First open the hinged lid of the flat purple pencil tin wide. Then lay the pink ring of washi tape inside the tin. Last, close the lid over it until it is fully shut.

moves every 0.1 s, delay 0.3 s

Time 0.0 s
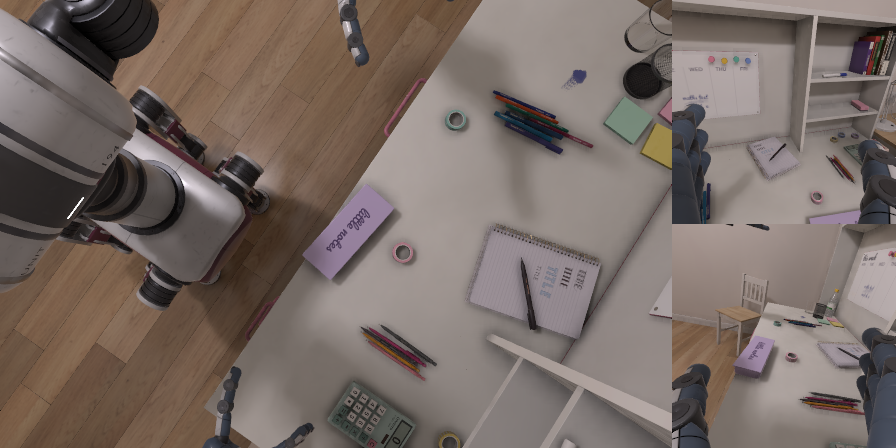C585 R474692191558507581580472446126t500425645i523574647m500574647r477574647e380637151 L525637326561507421421504439126t500576645i523426647m500426647r477426647e428654419

hold
Li500498499r500498499
Li500490495r500490495
Li500486493r500486493
Li500480489r500480489
Li500485491r500485491
Li500487491r500487491
Li500491492r500491492
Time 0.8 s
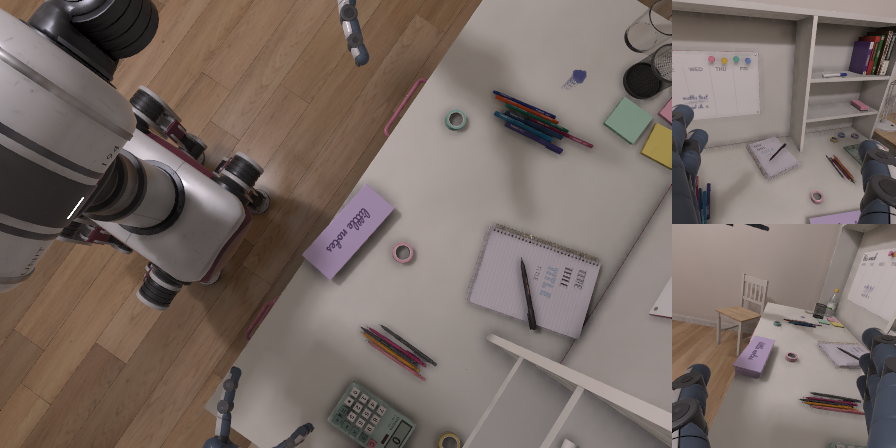C585 R474692191558507581580472446126t500425645i523574647m500574647r477574647e380637151 L525637326561507421421504439126t500576645i523416642m500426647r477416642e428654419

hold
Rt500501500i500499500m500499500r500499500 Lt500499500m500501500
R502502506498501500500t500509500i500491500m500491500r500491500 L500506495501503500500t500491500m500509500
R505504516494503500500t500512500i500488500m500488500r500488500 L501515488503508500500t500493502i500499500m500507503r500499500
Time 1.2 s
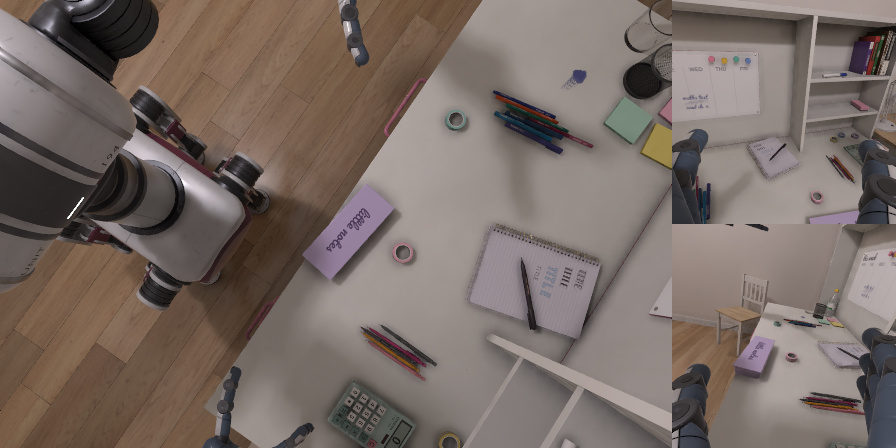C585 R474692191558507581580472446126t500425645i523574647m500574647r477574647e380637151 L525637326561507421421504439126t500576645i523400631m500426647r477400631e428654419

R508506529490505501500t500511500i500489500m500489500r500489500 L502524482505512499500t500484504i500501502m500525505r500501502
R511508539487506501500t500509499i500490499m500490499r500490499 L502530477507516499500t500497499i500500501m500503499r500500501
R512510543485507501500t500507499i500489499m500489499r500489499 L502533475508517499500m500498497
R513512544484507500500t500506500i500489500m500489500r500489500 L502535475508518499500m500493496
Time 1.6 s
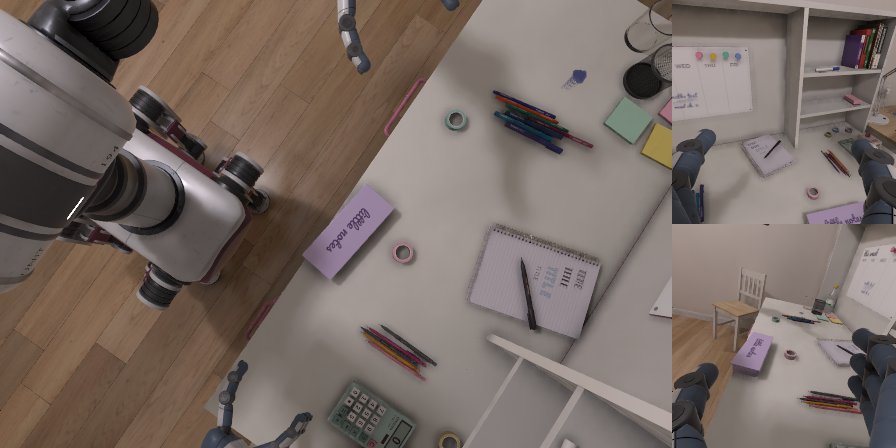C585 R476693198561513578578469445109t500435646i523562647m500562647r477562647e379635151 L525643321553510416415507447115t500568647i523397629m500436649r477397629e434659418

R513512545483507501500t500506500i500488500m500488500r500488500 L502537476508518499500t500500499m500497499
R512513545483507501500t500507500i500487500m500487500r500487500 L502537477508517499500t500487502i500501501m500522502r500501501
R511514545484507501500t500508500i500488500m500488500r500488500 L501538478508517499500t500496500i500499499m500503500r500499499
R511514544484507501500t500509500i500488500m500488500r500488500 L501539478508517500500t500501499i500498498m500497499r500498498
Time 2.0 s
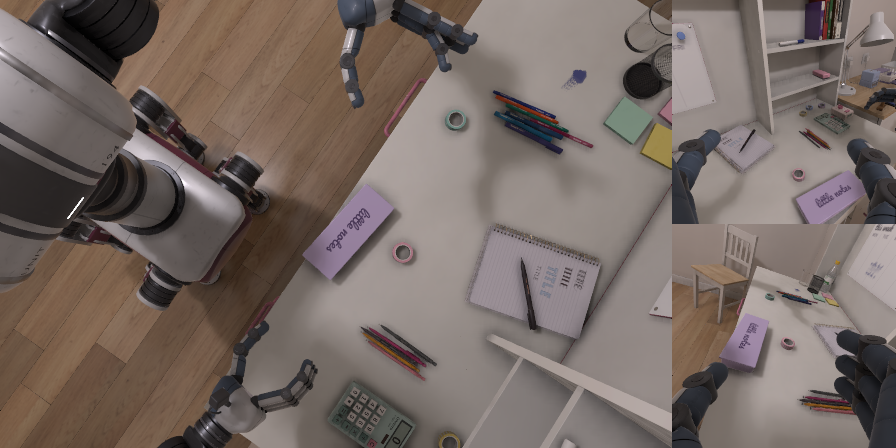C585 R482698216568531567572457446090t500442645i523550647m500550647r477550647e382637151 L525658311530519407405513472112t500566645i523399630m500437647r477399630e447663415

R512514542484507500500t500510499i500488500m500488500r500488500 L501540479508517500500i500498498r500498498
R513514541484508500500t500510500i500495500m500495500r500495500 L502541480508517499500
R512514541484508500500t500511500i500495500m500495500r500495500 L502542481508518499500
R512514541484508500500t500510500 L502543482508518499500i500497497r500497497
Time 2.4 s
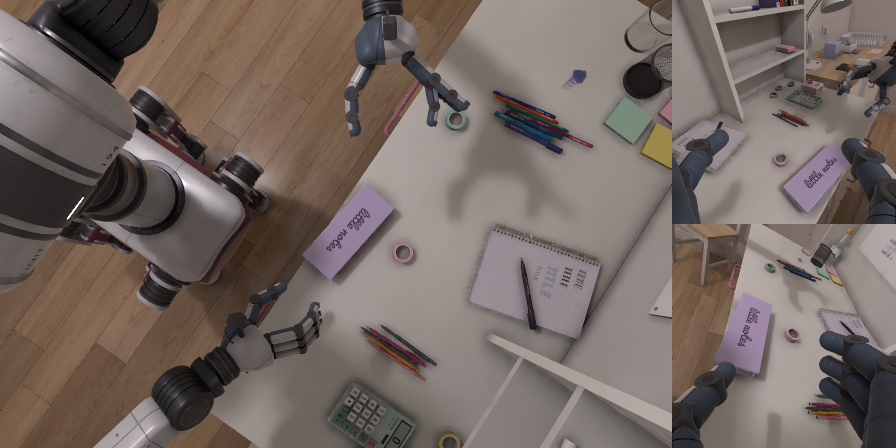C585 R487705235573546551568446452067t500451645i523535647m500535647r477535647e387659154 L525675301506529405401515498106t500563645i523399631m500439647r477399631e463659410

R512515541484508500500t500511500e548525539 L502543483508517499500
R511516541484508500500t500504500i500497500m500497500r500497500e548522545 L502544484508517498500
R510516541484508500500t500514497i500491498m500491498r500491498e548516550 L503546485508517498500
R510517541483508500500t500503500i500499500m500499500r500499500e546511555 L504546485508517499500
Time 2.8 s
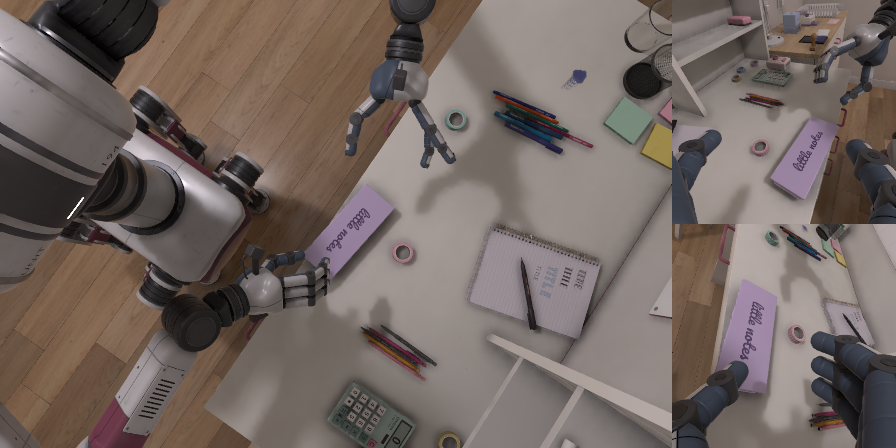C585 R492711252577556530564435458051t500462645i523531647m500531647r477531647e405672167 L525693293482540410405515526109t500564645i523399631m500437647r477399631e482646400

R510517540483508501500t500513497i500495499m500495499r500495499e542510559 L503546485508517499500
R509517540484507501500t500499501i500504501m500504501r500504501e536508561 L503546486508517499500
R507515535486506501500e527505556 L502541488507515499500
R506511527489505500500e518503545 L502532490505511499500
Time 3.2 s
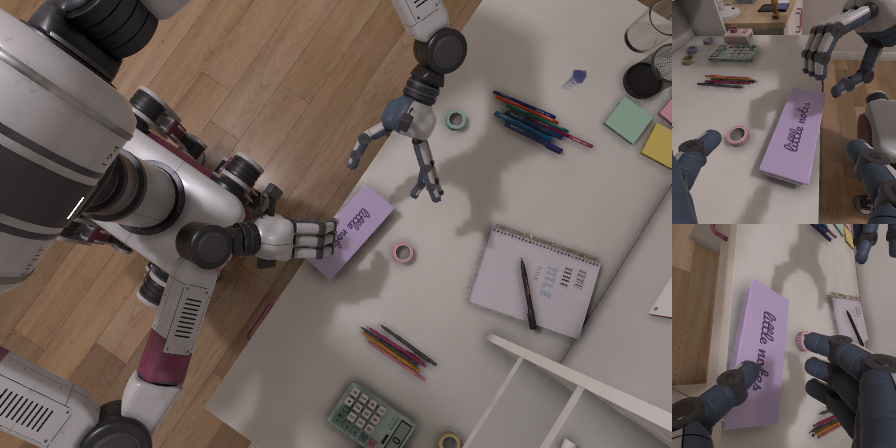C585 R496717267579561511560427466040t500469644i523526646m500526646r477526646e420676183 L526710288463548421413513548109t500565645i523399631m500437647r477399631e497638383

R503506517493503500500 L501519494503507499500
hold
L500501500501500499500
L500500500
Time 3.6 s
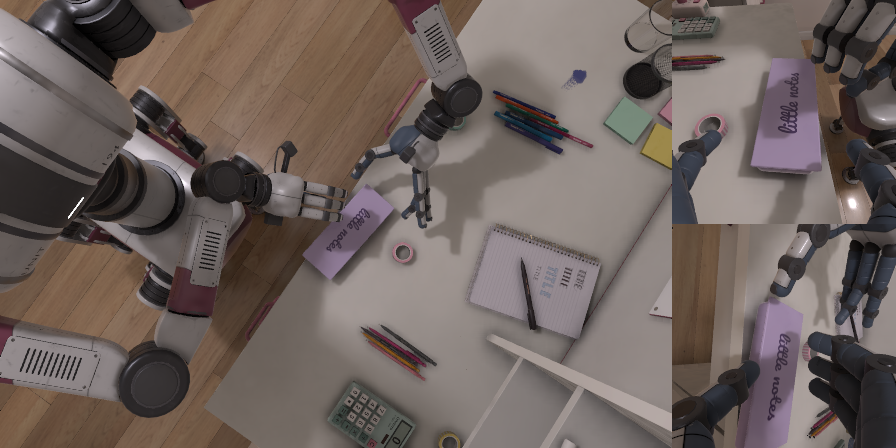C585 R500723280578561492558422476043t500469645i523529647m500529647r477529647e433679208 L526727284448555434425509566109t500565645i523399631m500437647r477399631e509643360

hold
R501501500 L499502499t500494500i500498498m500504500r500498498
R503504499 L495509496
R504506499 L492516493m500504500
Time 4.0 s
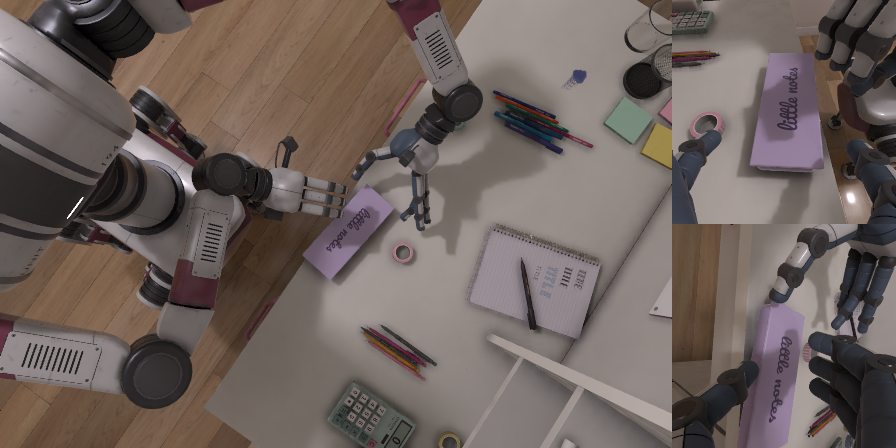C585 R500723280578562491558422476043t500469645i523529647m500529647r477529647e433679209 L526727284449556435426509566109t500565645i523399631m500437647r477399631e509643359

R504508498 L492518491m500505500
R504508498 L493517490t500498500
R504507498 L493514490t500498500m500505500
R504507498 L494512491t500497500m500505500
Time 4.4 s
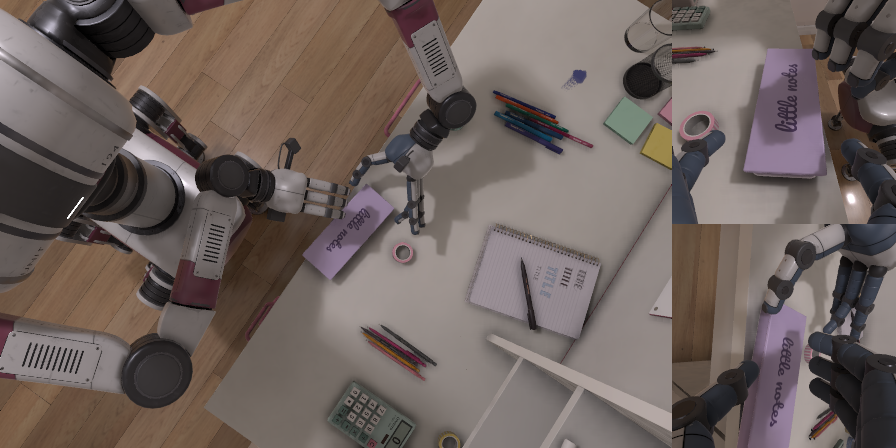C585 R501725280578562492558422476043t500469645i523529647m500529647r477529647e433679209 L524733281449556435426509566100t500559645i523400631m500442647r477400631e510645357

R505508499 L495510493t500497500m500505500
R504508499 L496509493t500497500m500505500
R504507499 L497506496t500496500m500505500
R504506498 L499502499t500496500m500505500
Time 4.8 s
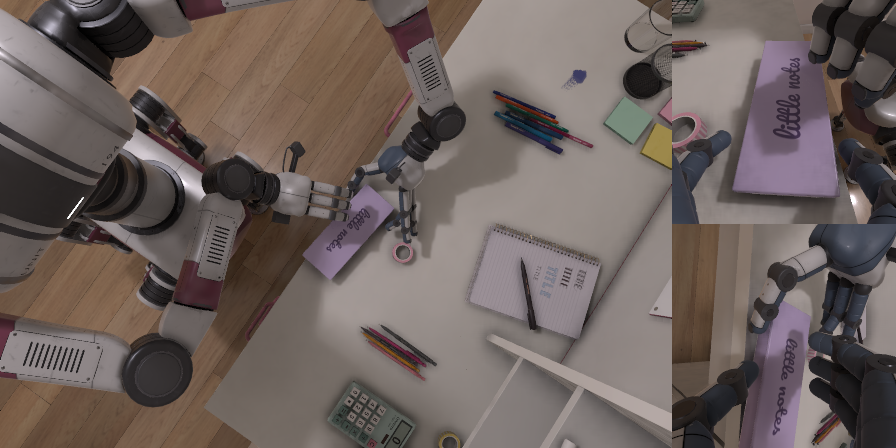C585 R503729279578562492558422476043t500469645i523529647m500529647r477529647e433680209 L521738277449556435426509566092t500557645i523400631m500448647r477400631e511649354

R504505499 Lt500496500m500505500
R503505498 Lt500496500m500505500
R503505498 Lt500496500m500505500
R504505498 Lt500496500m500505500
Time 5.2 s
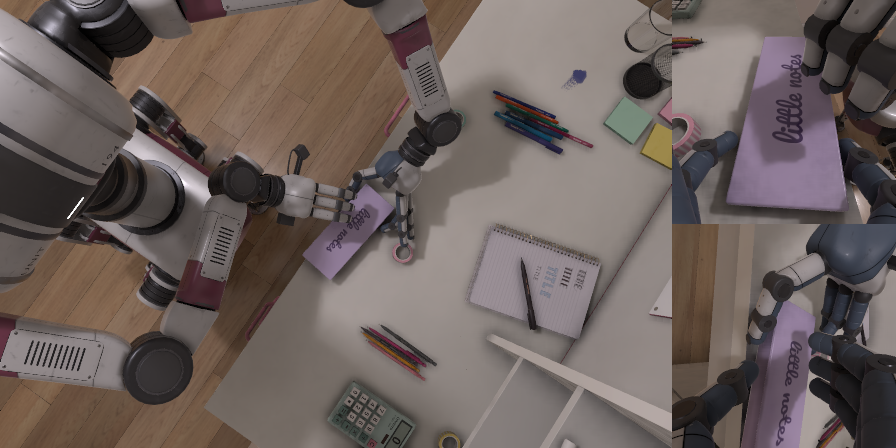C585 R505731278578562492558422476043t500469645i523529647m500529647r477529647e433681210 L520739276449556435426509566082t500553645i523400631m500453647r477400631e511649353

R504504499 Lt500496500m500505500
R503504499 Lt500496500m500505500
R503503498e498504499 Lt500493500i500498498m500512499r500498498
R503502497 Lt500480499i500501501m500531493r500501501
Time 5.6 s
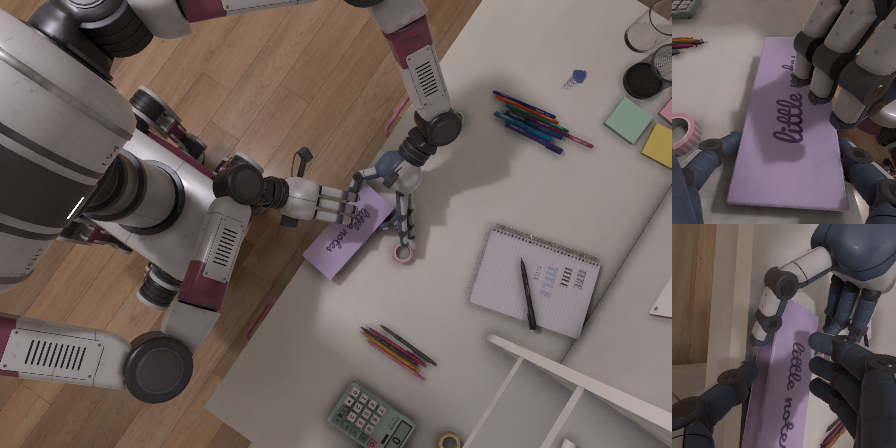C585 R506733278578562492558422476043t500469645i523529647m500529647r477529647e432681210 L520739276449556435425509566075t500550645i523400631m500458647r477400631e511649353

R503501497 Lt500467495i500504503m500547483r500504503
R504500497 Lt500465494i500506505m500549481r500506505
R504500497 Lt500464492i500507505m500551479r500507505
R503500497 Li500507505m500552479r500507505
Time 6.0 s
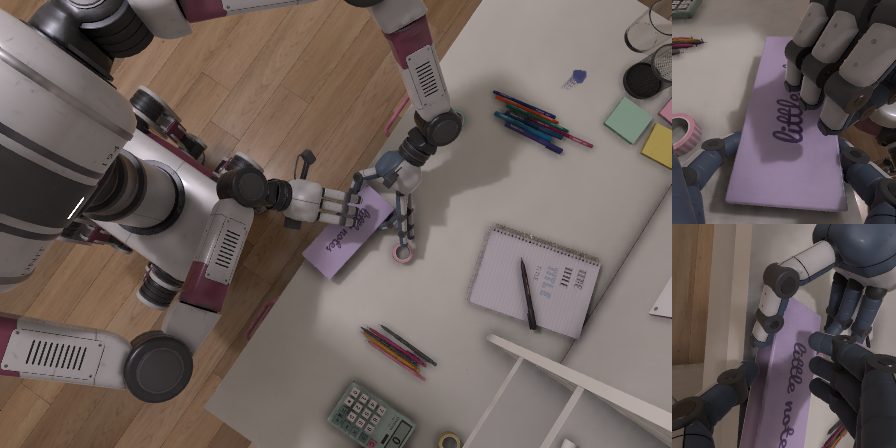C585 R508734277578562492558422476043t500469645i523529647m500529647r477529647e432682210 L520739276449556435425509566069t500547645i523402633m500460646r477402633e511649353

R503500497 Li500506504r500506504
Li500506504r500506504
R502500499
Lt500466493i500505503m500552479r500505503
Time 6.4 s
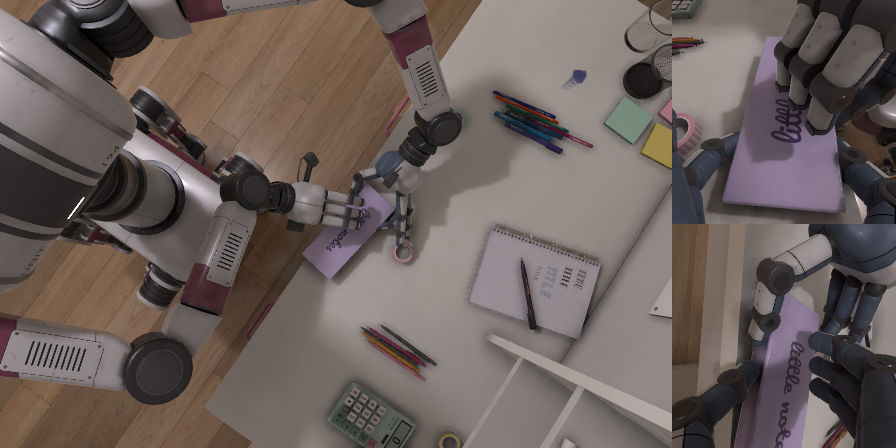C585 R509734275578562492558422476043t500469645i523529647m500529647r477529647e432682209 L520739276449556435425509566068t500545644i523410639m500459646r477410639e511649353

hold
hold
R501498499 L499502500
R502496498 L499503500
R503494498 L500504500i500502501r500502501
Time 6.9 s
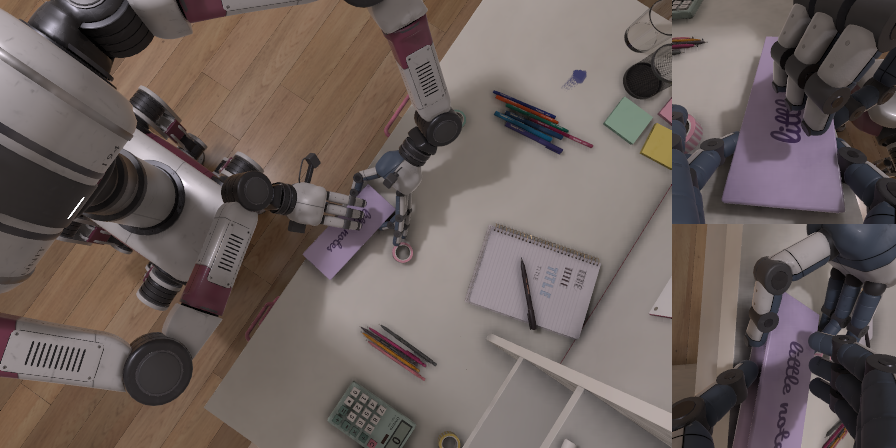C585 R509734275578562492559423476044t500468645i523529647m500529647r477529647e432682209 L520739276449556435425509566068t500545644i523415642m500459646r477415642e511649353

R503494498 L500505500
R503494497t500504499 L500506500
R503494497t500506499 L499507501
R503493497t500508499 L499507501
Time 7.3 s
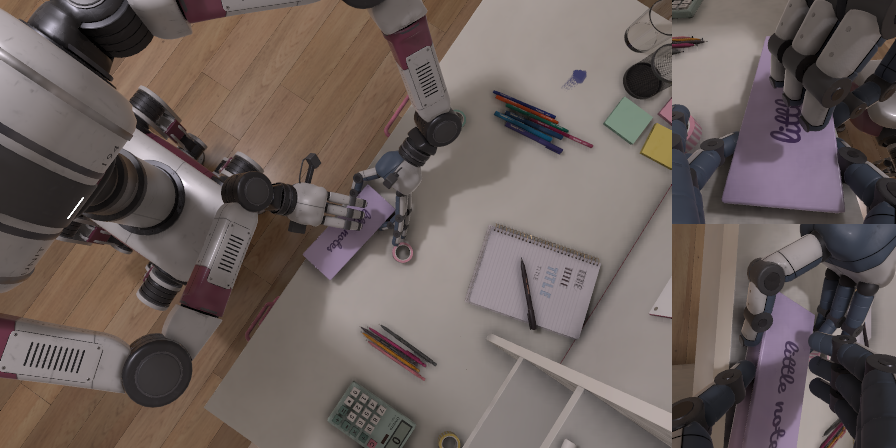C585 R510733275578562492559423476047t500465646i523529647m500529647r477529647e433680208 L520740276449556435425509566068t500545644i523416643m500459646r477416643e511650352

R503492497t500510498 L499508501
R503491497t500513498 L499509501
R503490498t500516497 L499510502
R504491497t500518497
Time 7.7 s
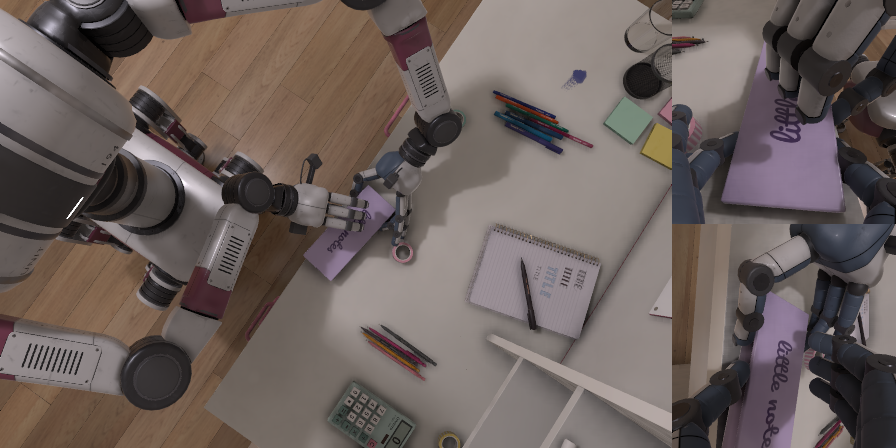C585 R510731274578562492559423476052t500460646i523529647m500529647r477529647e433679208 L521740276449555434425509566068t500545644i523417643m500459646r477417643e511650352

R506494496t500516497 L499510502
R505495496t500515497
Rt500517497
Rt500518497
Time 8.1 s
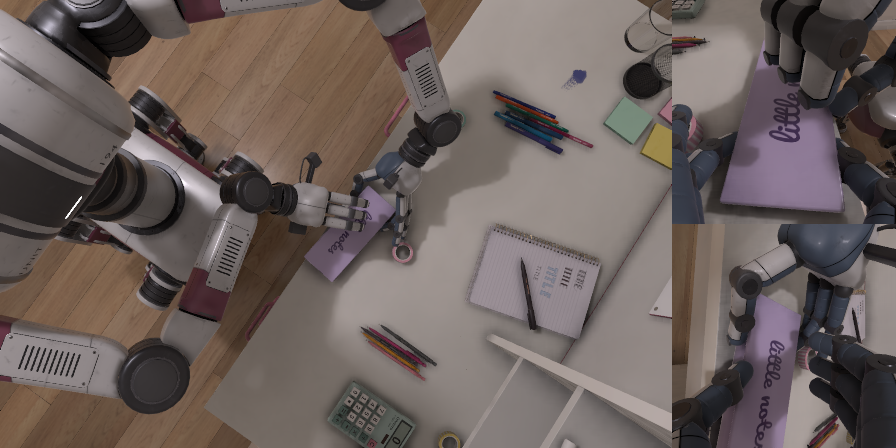C585 R510728274578562492559423476048t500464645i523529647m500529647r477529647e433678207 L521740276449555434425509565068t500544644i523417643m500459646r477417643e511651352

Rt500519496
Rt500520496
R504496497t500521496 L498510503
R504495497t500522495 L498511503
R504494496t500523495
hold
